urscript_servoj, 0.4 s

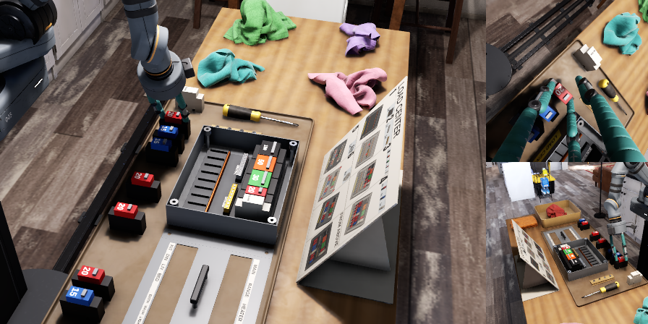R joints -58 59 37 133 64 34 -80, 418 267 925, 0 46 -89, 0 89 46, 51. Torso joints 827. Base. Camera 836 -934 1837, -15 75 -65, 97 22 3
servoj([-1.0168, 1.0337, 0.6532, 2.3275, 1.1099, 0.5904, -1.3917])
rq_move(153)
set_torso([0.827])
set_base([0.000, 0.000, 0.0000])

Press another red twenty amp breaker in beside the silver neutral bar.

servoj([-0.8055, 0.7872, 0.4259, 2.3126, 0.7548, 0.7138, -1.0081])
rq_move(231)
